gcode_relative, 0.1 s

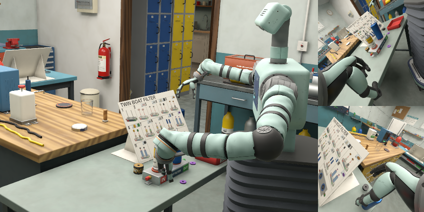R 395 -557 224, 2 35 -94, 100 -6 0, 72, tips 13 -3 104, 18 82 106, 3 81 105. L 378 339 148, -16 -10 -98, -50 87 -1, 21, tips 14 -16 90, 14 -63 92, 5 -36 62. Base. Camera 243 1534 722, 14 -96 -26, -99 -15 4

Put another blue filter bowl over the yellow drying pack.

T1 G91 G1 X7.7 Y-18.0 Z-13.0 A0.0 B0.0 C-1.0 S71.9
T2 G91 G1 X0.3 Y-0.2 Z-0.1 A0.0 B0.0 C0.0 S21.1
